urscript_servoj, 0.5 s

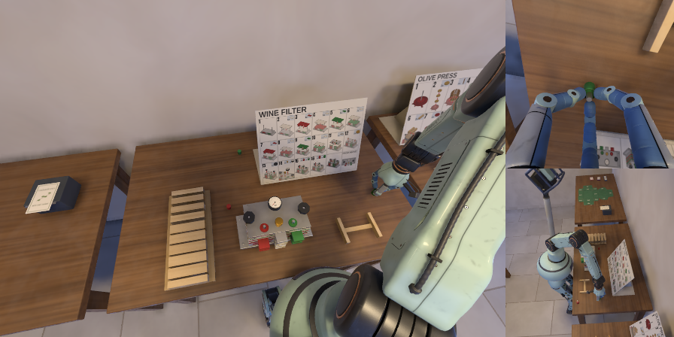R joints 45 44 106 8 25 -122, 334 -350 39, 1 -1 -100, 34 94 -1, 15, tips 0 -16 146, 13 8 146, -12 8 147. Torso joints 314. Base. Head -10 56. Camera 39 198 754, 55 -10 -83, -17 -98 0
servoj([0.7867, 0.7749, 1.8579, 0.1353, 0.4387, -2.1343])
rq_move(229)
set_thumb([0.000, -0.016, 0.146])
set_index([0.013, 0.008, 0.146])
set_middle([-0.012, 0.008, 0.147])
set_torso([0.314])
set_base([0.000, 0.000, 0.0000])
set_head([-0.1752, 0.9791])

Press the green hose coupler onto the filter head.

rq_move(255)
set_thumb([0.000, -0.006, 0.143])
set_index([0.002, 0.001, 0.141])
set_middle([0.001, -0.001, 0.141])
